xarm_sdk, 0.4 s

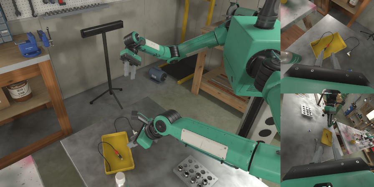R 638 107 234, -5 85 -52, 60 44 67, 34. L 583 425 129, 61 -18 -77, -27 -96 0, 24. Camera 488 916 750, 10 -79 -61, -99 -11 -1
right.set_servo_cartesian([638.4, 106.8, 233.9, 127.8, -32.5, 160.9])
right.set_gripper_position(266)
left.set_servo_cartesian([582.6, 424.5, 129.3, 179.7, -39.7, -15.6])
left.set_gripper_position(188)

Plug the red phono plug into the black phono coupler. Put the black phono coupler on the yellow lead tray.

finish()
